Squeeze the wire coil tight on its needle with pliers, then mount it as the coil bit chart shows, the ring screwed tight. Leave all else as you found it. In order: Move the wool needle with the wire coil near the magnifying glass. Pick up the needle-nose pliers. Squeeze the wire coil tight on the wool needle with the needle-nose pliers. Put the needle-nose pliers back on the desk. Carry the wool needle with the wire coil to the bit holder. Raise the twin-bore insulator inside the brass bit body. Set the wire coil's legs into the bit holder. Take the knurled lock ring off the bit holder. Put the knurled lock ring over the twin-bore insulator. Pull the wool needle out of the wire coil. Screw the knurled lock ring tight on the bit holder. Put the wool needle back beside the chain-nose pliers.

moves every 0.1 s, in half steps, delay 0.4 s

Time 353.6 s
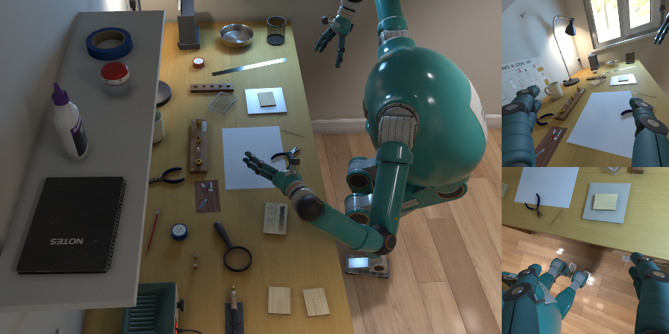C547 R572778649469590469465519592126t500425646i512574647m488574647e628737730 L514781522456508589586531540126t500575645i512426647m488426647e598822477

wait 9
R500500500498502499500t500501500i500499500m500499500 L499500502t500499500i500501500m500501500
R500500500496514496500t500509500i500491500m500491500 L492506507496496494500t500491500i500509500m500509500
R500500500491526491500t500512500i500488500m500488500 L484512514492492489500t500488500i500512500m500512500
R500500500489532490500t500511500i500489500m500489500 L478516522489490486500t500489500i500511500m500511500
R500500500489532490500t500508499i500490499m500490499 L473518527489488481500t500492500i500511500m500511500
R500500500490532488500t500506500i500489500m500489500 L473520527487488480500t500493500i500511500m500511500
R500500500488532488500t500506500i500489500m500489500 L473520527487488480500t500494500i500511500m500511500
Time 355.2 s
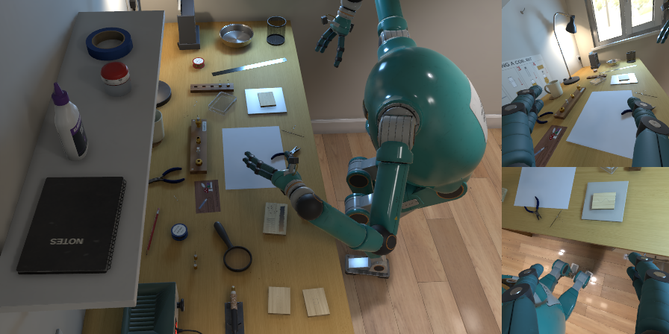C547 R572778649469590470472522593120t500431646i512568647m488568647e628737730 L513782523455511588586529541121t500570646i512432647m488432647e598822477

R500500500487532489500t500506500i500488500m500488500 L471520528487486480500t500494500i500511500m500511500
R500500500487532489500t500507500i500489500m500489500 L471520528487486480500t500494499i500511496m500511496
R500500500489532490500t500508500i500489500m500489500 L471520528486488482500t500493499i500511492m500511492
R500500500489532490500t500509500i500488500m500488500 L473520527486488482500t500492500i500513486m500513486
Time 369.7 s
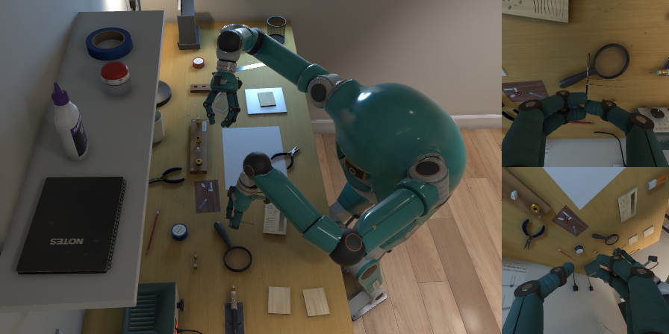C547 R473766545487577438583474450031t500475646i512524647m488524647e504758642 L487797475472596499497498400000t500507629i512494631m488494630e559767433

R413584482518524478500
R425584476521522479500
R437582474527520482500e467508421
R451574473529518486500e470496421
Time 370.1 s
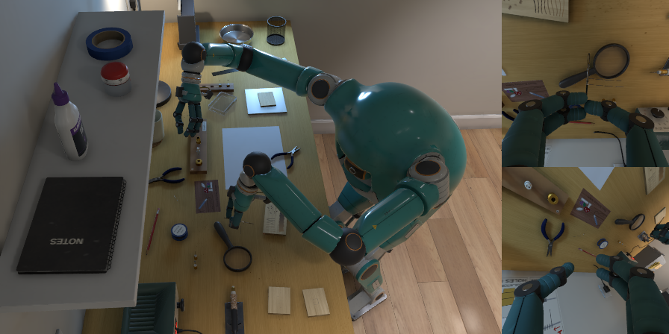C547 R448779545488581443564462433031t500475646i512524647m488524647e495768631 L487797475472596499497498400000t500507629i512494631m488494630e559767433

R460560478529514490500e476490426
R467550481530514493500e482486429
R472538484529512496500e486484433
R478526489527510500500e489482441
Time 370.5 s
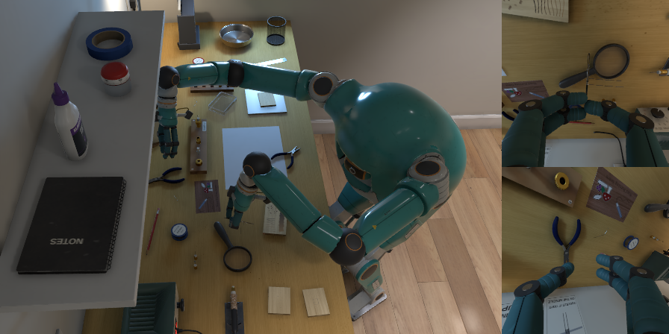C547 R433797540494591459547466418031t500475646i512524647m488524647e487772615 L487797475472596499498498400000t500507629i512494631m488494630e559767433

R483516494526510502500
R486508497521508502500
R487504498517506502500
R491502500513506502500
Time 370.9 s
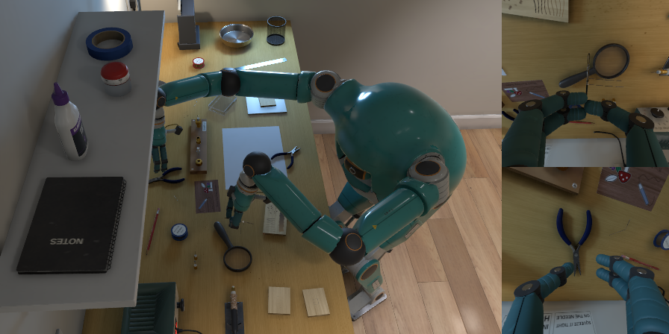C547 R426807537496598480538483409031t500475646i512524647m488524647e482769599 L487797475472596499498498400000t500507629i512494631m488494630e559767433

R496500498508504502500
R498500499
hold
hold
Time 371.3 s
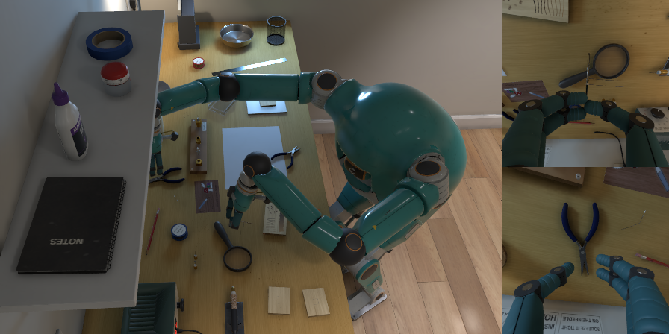C547 R423809537494600495533497405031t500475646i512524647m488524647e481767589 L487797475472596499498498400000t500507629i512494631m488494630e559767433

R499516502502498496500
R498532504504496491500
R499540502504496491500
R500536500503496495500
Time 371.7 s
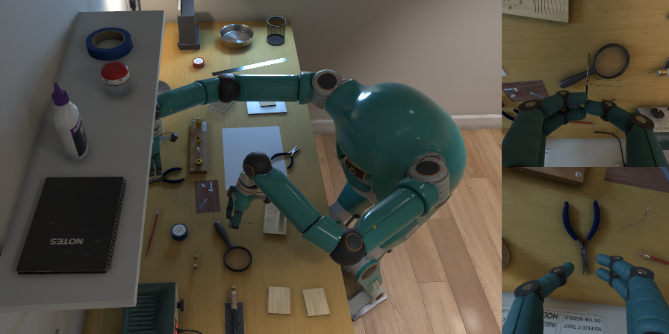C547 R422809537493600498531500405031t500475646i512524647m488524647e481766587 L487797475472596499497498400000t500507629i512494631m488494630e559767433

R499532502502498496500
R499526502
R500522500
R500516500
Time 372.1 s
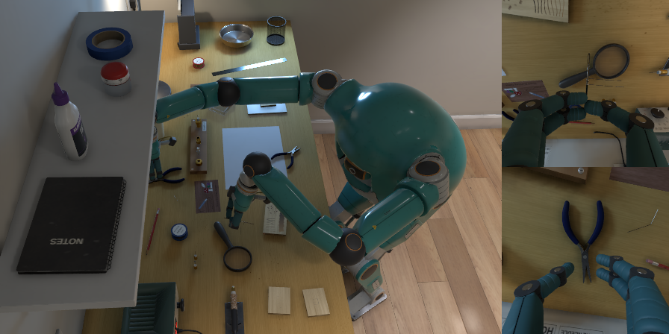C547 R422815538499600500534500406031t500475646i512524647m488524647e481768584 L487797475472596499498498400000t500507629i512494631m488494630e559767433

R500508500
hold
hold
hold
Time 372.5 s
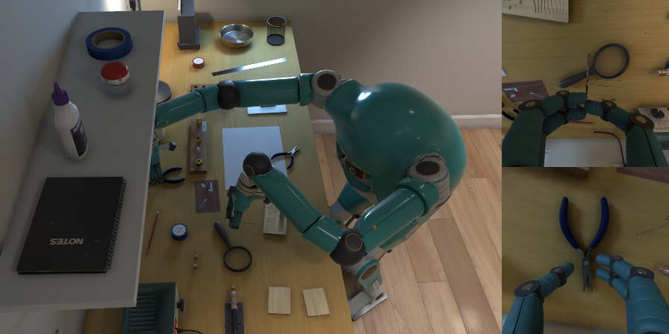C547 R422820538500600501534501406031t500475646i512524647m488524647e481770583 L487797475472596499497498400000t500507629i512494631m488494630e559767433

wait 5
R499504502
R499506502
R500506500
R501506498
R500506500
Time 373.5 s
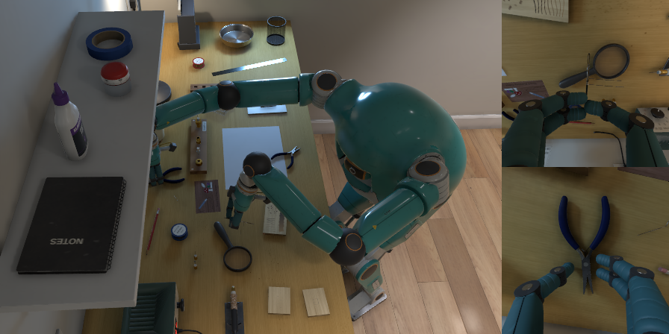C547 R422821538500600500534501406031t500475646i512524647m488524647e481771583 L487797475472596499497498400000t500507629i512494631m488494630e559767433

R500506500
R500500500
hold
hold
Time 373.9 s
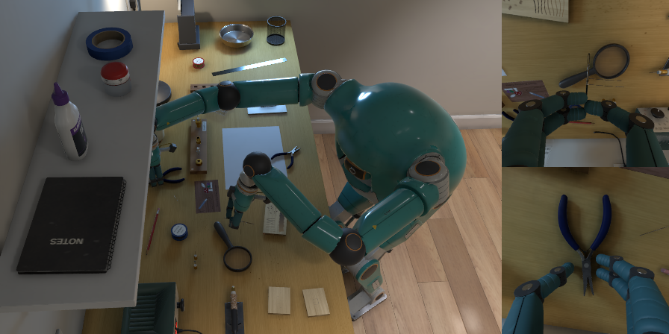C547 R422822538500600500534501406031t500475646i512524647m488524647e481771583 L487797475472596499497498400000t500507629i512494631m488494630e559767433

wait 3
R499500502t500505500i500495500m500495500
hold
Rt500505500i500495500m500495500
Rt500505500i500495500m500495500
Rt500505500i500495500m500495500
Rt500505500i500495500m500495500
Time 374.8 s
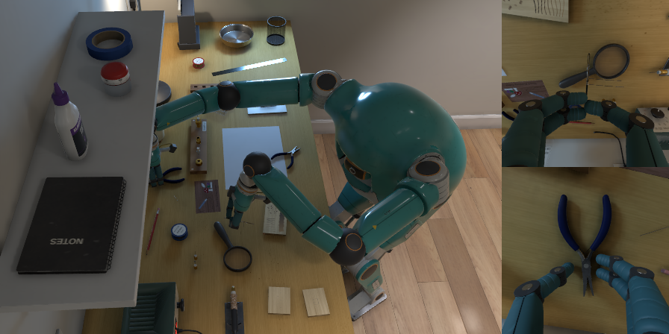C547 R422822538500600501534501406030t500476646i512523647m488523647e481771583 L487797475472596499497498400000t500507629i512494631m488494630e559767433

Rt500505500i500495500m500495500
Rt500505500i500495500m500495500
Rt500505500i500499500m500495500
Rt500501499i500498499m500499499
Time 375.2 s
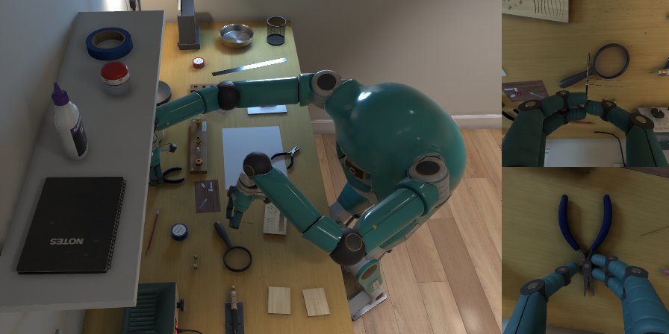C547 R422822538500600500534501406017t500482646i512517647m488516647e481771583 L487797475472596499497498400000t500507629i512494631m488494630e559767433

Rt500504498i500496498m500497498
Rt500507496i500493497m500495497
Rt500510496i500492497m500493497
Rm500494498
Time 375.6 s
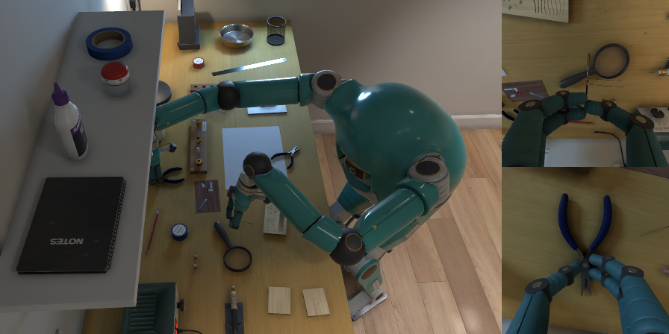C547 R422822538500600500534501406010t500486646i512514647m488512647e481771583 L487797475472596499497498400000t500507629i512494631m488494630e559767433

Rt500508497
Rt500502499i500497499m500498500
Rt500499501
Rt500501500i500498499m500499500
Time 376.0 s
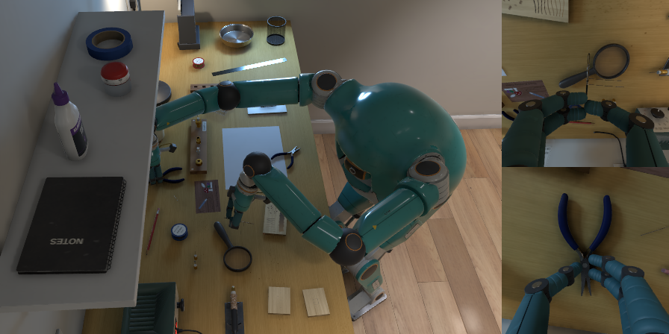C547 R422822538500600500534501406008t500487645i512513646m488511646e481771583 L487797475472596499497498400000t500507629i512494631m488494630e559767433

Rt500500501i500499500m500500501
Rt500498500m500501500 Lt500499500m500504497
R501504503t500493502i500505501m500506501
R501500503t500486502i500511501m500513501
R499492502t500484502i500513501m500514501
R500484500
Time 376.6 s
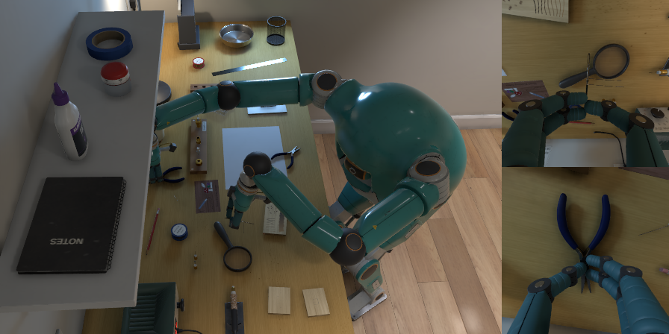C547 R422821538499600500534500406000t500493643i512509645m488507645e481771583 L487797475472596499497498400000t500507629i512494631m488494630e559767433

R501476498t500494501
R500476500
hold
hold
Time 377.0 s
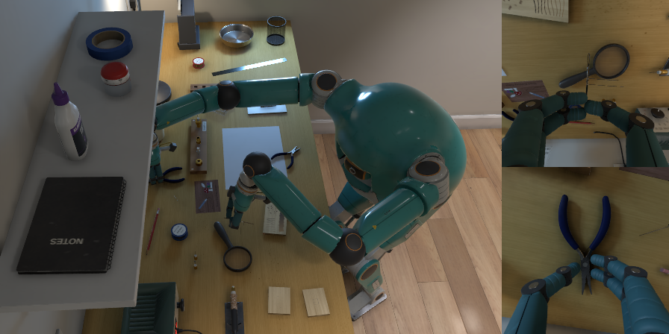C547 R422821538500600500534501406019t500481645i512518646m488517646e481771583 L487797475472596499497498400000t500507629i512494631m488494630e559767433

hold
hold
hold
R501500498
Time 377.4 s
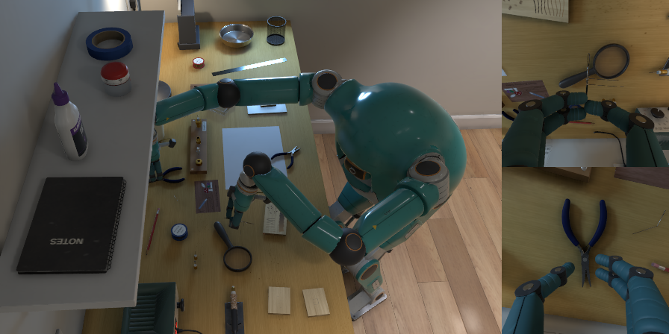C547 R422817538500600500534501406030t500475646i512523646m488522646e481769583 L487797475472596499497498400000t500507629i512494631m488494630e559767433

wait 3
Rt500499500i500502501m500503501
Rt500487504i500513504m500514504
Rt500472504i500531504m500527504
Rt500459501i500539501m500541501
Rt500463497i500535497m500538497
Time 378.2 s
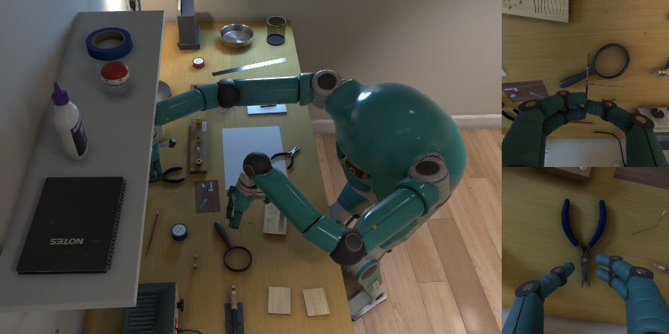C547 R422817538500600501534501406030t500475646i512523647m488522646e481769583 L487797475472596499497498400000t500507629i512494631m488494630e559767433

Ri500524495
Rt500488496
Ri500506498m500504498
Rt500498499m500502499
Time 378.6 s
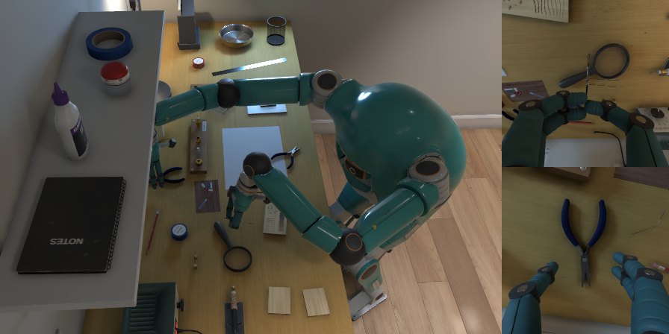C547 R422817538500600500534501406097t500442650i512556651m488556651e481769583 L487797475472596499497498400000t500507629i512494631m488494630e559767433

Rt500507500i500492500m500494500
Rt500512500i500488500m500488500
Rt500511500i500489500m500489500
Rt500509499i500489499m500490499
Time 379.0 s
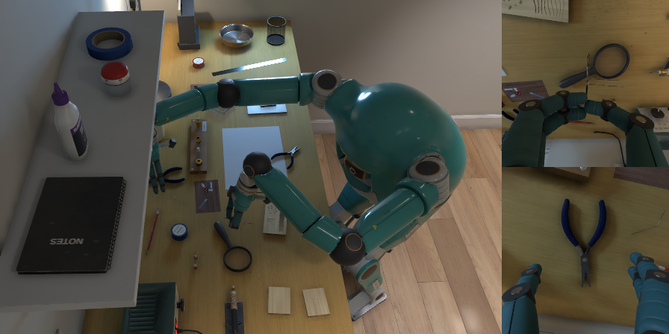C547 R422817538500600500534501406126t500425646i512573647m488573647e481769583 L487797475472596499497498400000t500507629i512494631m488494630e559767433

Rt500507500i500489500m500489500
Rt500506500i500489500m500489500
Rt500506500i500488499m500488500
Rt500507500i500488496m500489497
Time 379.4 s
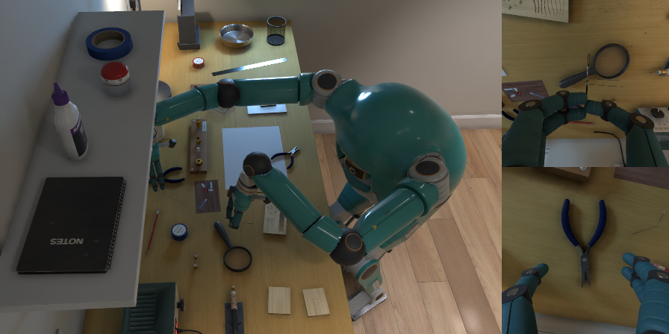C547 R422817538500600500534501406107t500437646i512561647m488561647e481769583 L487797475472596499497498400000t500507629i512494631m488494630e559767433

Rt500508499i500488490m500489492
Rt500508500i500487486m500487486
Rt500509497i500489488m500488487
Rt500509493i500490493m500489491
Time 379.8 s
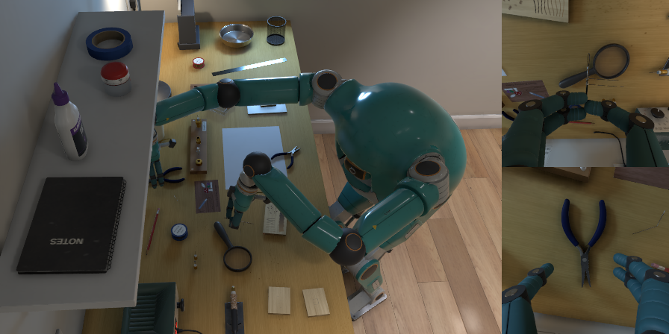C547 R422817538500600500534501406085t500445646i512547646m488548647e481769583 L487797475472596499497498400000t500507629i512494631m488494630e559767433

Rt500509490i500490498m500490497
Rt500512486i500494499m500494499
Rt500511490i500495500m500495500
Rt500509494i500497500m500496500
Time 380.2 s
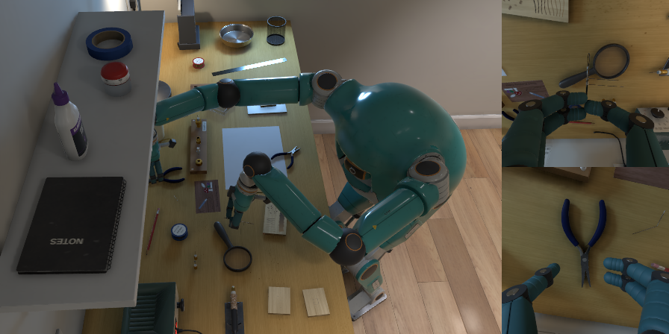C547 R422817538500600500534501406058t500455644i512530632m488531633e481769583 L487797475472596499497498400000t500507629i512494631m488494630e559767433

Rt500506499
Rt500505500
Rt500505500
Rt500505499i500499499m500499499
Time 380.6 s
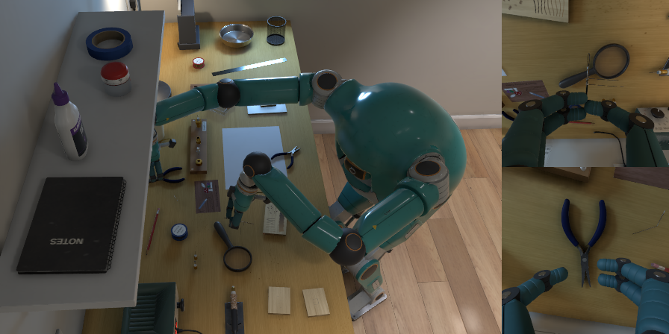C547 R422817538500600500534501406036t500470630i512523631m488523631e481769583 L487797475472596499497498400000t500507629i512494631m488494630e559767433

Rt500502500i500499500m500499500
hold
Rt500502499i500497499m500497499
Rt500501500i500500501m500501500
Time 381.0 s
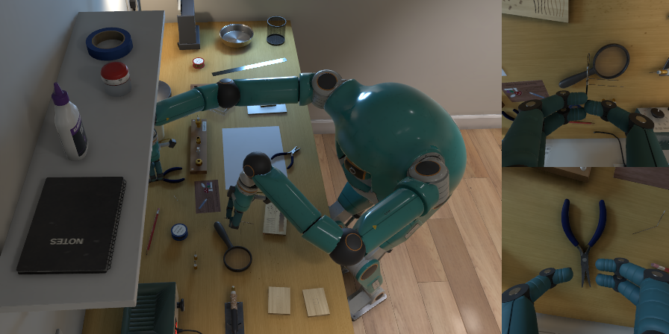C547 R422817538500600500534501406028t500476629i512521631m488521631e481769583 L487797475472596499497498400000t500507629i512494631m488494630e559767433

Ri500501500m500501500
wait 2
R500516500
R502532501498500499500
R501538503
R499530502
R500522500
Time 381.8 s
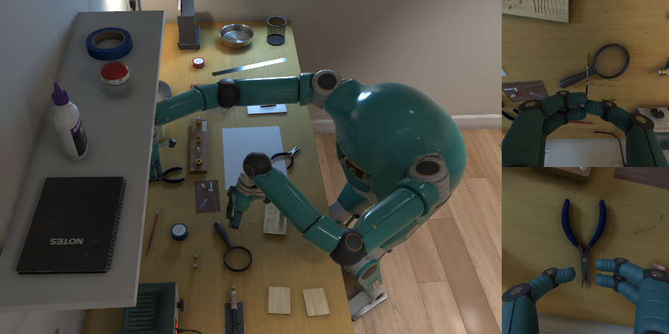C547 R422817538500600500534501406025t500479629i512521630m488520630e481769583 L487797475472596499497498400000t500507629i512494631m488494630e559767433

R500516500
R500510500
hold
hold
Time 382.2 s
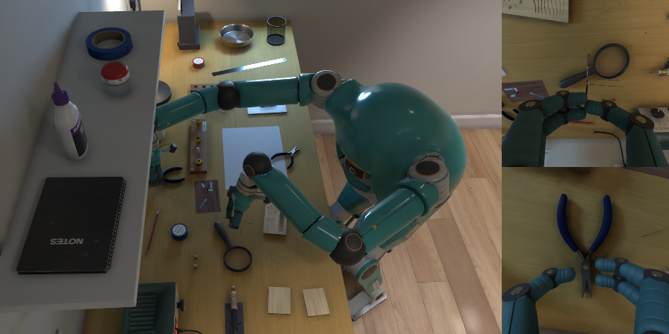C547 R422824538500600500534500406025t500479629i512521630m488520630e481772584 L487797475472596499497498400000t500507629i512494631m488494630e559767433

hold
R500502500
R500504500
R500506500
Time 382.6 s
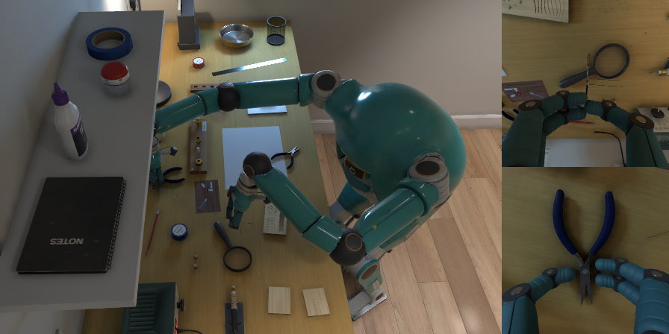C547 R422826538500600500534500406025t500479629i512521630m488520630e481773584 L487797475472596499497498400000t500507629i512494631m488494630e559767433

R500506500
R500506500
R500500500
hold
Rt500499501
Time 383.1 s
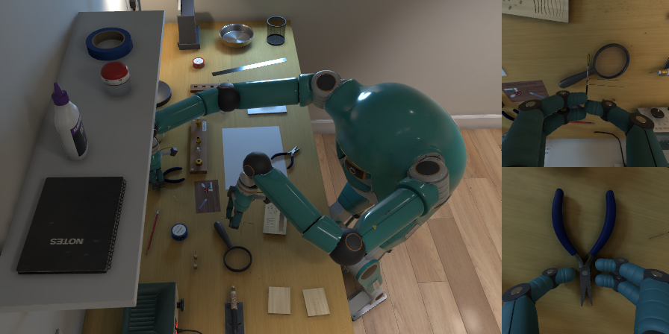C547 R422827538500600500534500406025t500479629i512521630m488520630e481774584 L487797475472596499497498400000t500507629i512494631m488494630e559767433

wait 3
Rt500505500i500495500m500495500
hold
hold
Rt500503500i500495500m500495500
Ri500495500m500495500
Rt500503500m500495500
Rt500503500i500501500m500495500
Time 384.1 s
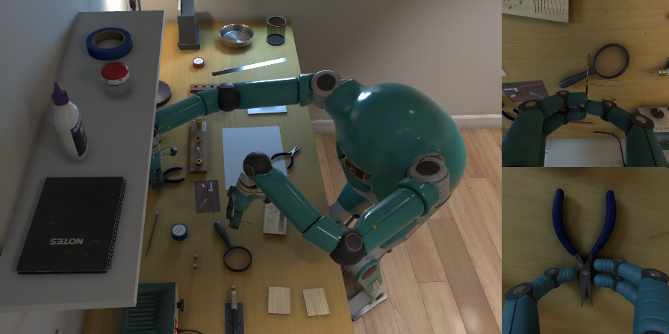C547 R422827538500600500534500406019t500482629i512518630m488517630e481774584 L487797475472596499497498400000t500507629i512494631m488494630e559767433

Rt500498500m500495500
Rt500500499i500498499m500499499
R500502500t500503498i500496498m500499498
Rt500505497i500495498m500499498
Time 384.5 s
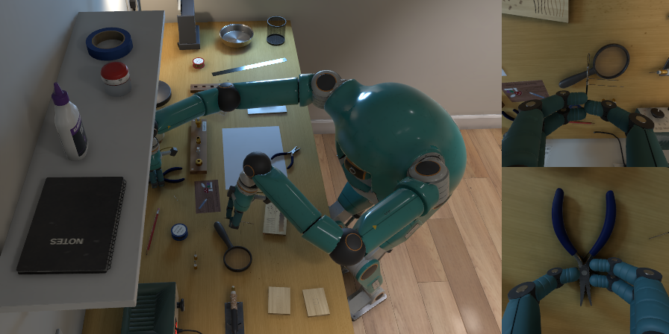C547 R422827538500600500534500406011t500484629i512513631m488512630e481774584 L487797475472596499497498400000t500507629i512494631m488494630e559767433

Rt500503498i500497499m500499499
R500502500t500503499
Ri500497499m500498499
hold
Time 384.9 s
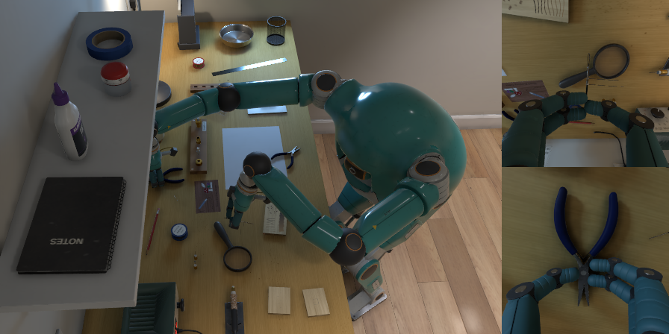C547 R422827538500600500534500406011t500484629i512513630m488510630e481774584 L487797475472596499497499400000t500507629i512494631m488494630e559767433

R500504500
Rt500504499i500496499m500497499
R500502500
hold
Rt500504498i500495498
Rm500496498
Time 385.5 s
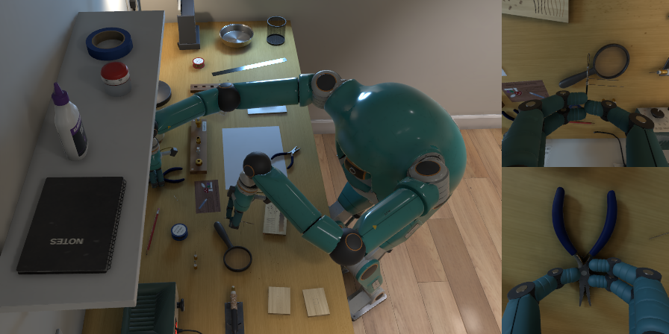C547 R422827538500600500534500406009t500485629i512513630m488511630e481774584 L487797475472596499497498400000t500507629i512494631m488494630e559767433

hold
hold
R500498500
R500494500
R500488500
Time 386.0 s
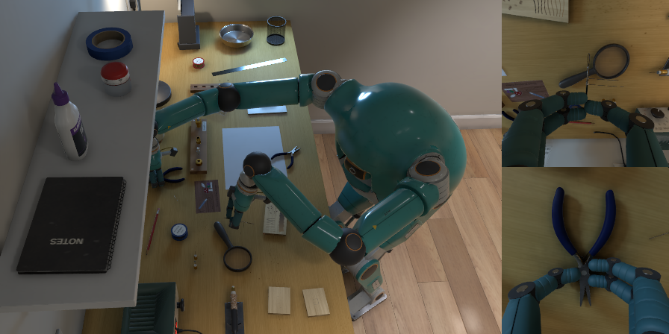C547 R422827538500600500534500406009t500485629i512512630m488511630e481774584 L487797475472596499497498400000t500507629i512494631m488494630e559767433

R499482502
R500478500
R500476500
R500474500
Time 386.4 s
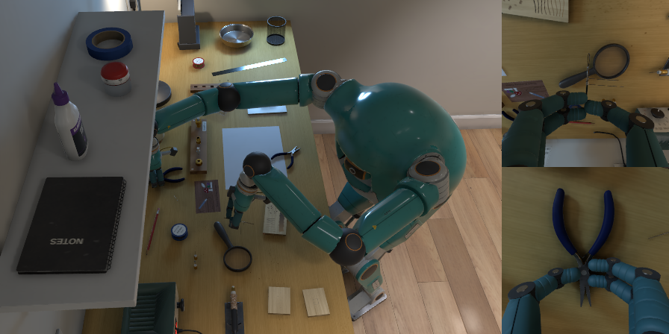C547 R422826538500600500534500406009t500485629i512512630m488510630e481773584 L487797475472596499497499400000t500507629i512494631m488494630e559767433

R500476500
R500486500
hold
hold
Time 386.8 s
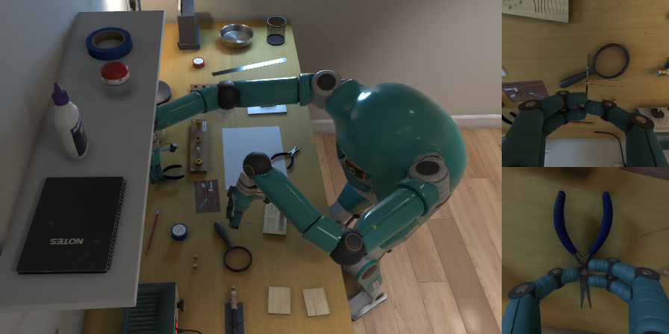C547 R422821538500600500534500406009t500485629i512512630m488510630e481771584 L487797475472596499497498400000t500507629i512494631m488494630e559767433

hold
R504488496501496503500 L501502498
R511476492499492506500 L501506498501500498500
R519458485499486511500 L502508496500498496500
R526448479497480514500 L504508497500498496500
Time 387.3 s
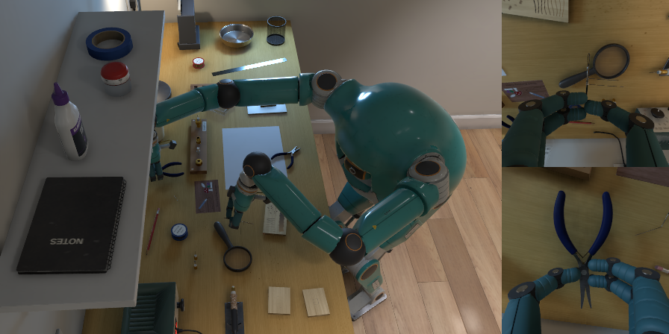C547 R422819538500600500534500406009t500485629i512512630m488510630e481770584 L487797475472596499497498400000t500507629i512494631m488494630e559767433

R537448469497474516500 L504508497500498496500
R551460465497468514500 L503510495500498496500
R560474460498464513500 L503514495500498496500
R562484459499464511500 L503516495501498494500
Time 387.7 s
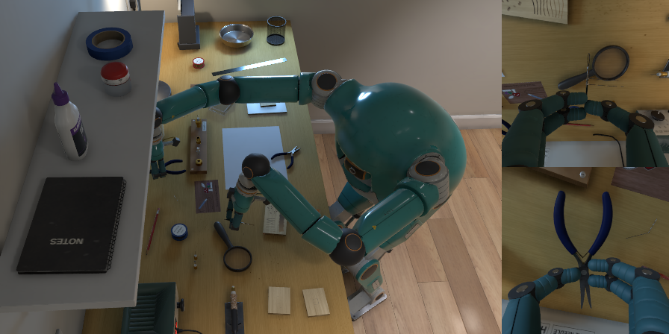C547 R425813536494600499541502409009t500485629i512512630m488510630e481769587 L487798474474597499498499400000t500507629i512494631m488494630e559767433

R565490458499464511500 L504516493502498492500
R565490458500462509500 L504516493502498492500
R567492459501462507500 L505518494499496493500
R571496459502464505500 L505518494499496493500
